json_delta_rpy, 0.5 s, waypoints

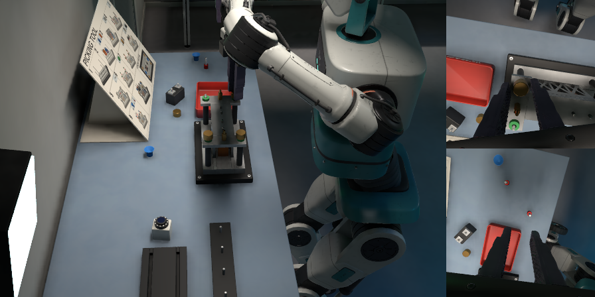R 399 -360 229, 0 0 -100, -98 -20 0, 32. L 351 -90 147, 1 0 -100, -43 90 0, 34. Base. Camera 301 1118 981, 5 -76 -65, -100 -8 2

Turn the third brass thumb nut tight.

{"right": {"position": {"x": 0.7, "y": 0.7, "z": -0.6}, "rotation": {"roll": 0.0, "pitch": 0.0, "yaw": -0.6}}, "left": {"position": {"x": -0.5, "y": 0.1, "z": -0.3}, "rotation": {"roll": 0.0, "pitch": 0.1, "yaw": 2.2}, "grip": 0.00}, "base": {"forward": -0.2, "left": 0.0, "turn_left": 0.0}}
